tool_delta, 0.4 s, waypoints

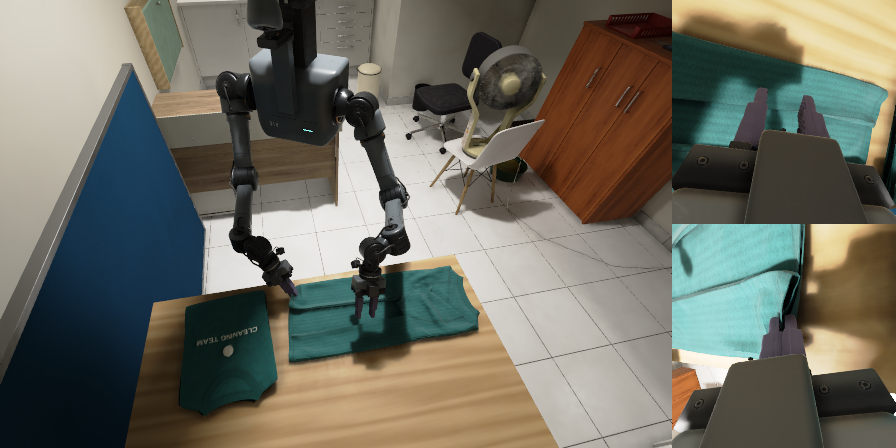R -145 1027 587, 50 80 -33, -86 48 -17, 4. L 100 944 469, -8 83 -55, -96 -21 -18, 36. Base. Camera 1838, 1 75 67, 100 -1 0

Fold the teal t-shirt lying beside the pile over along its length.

R500498500503502501501 L500500500 B500500500
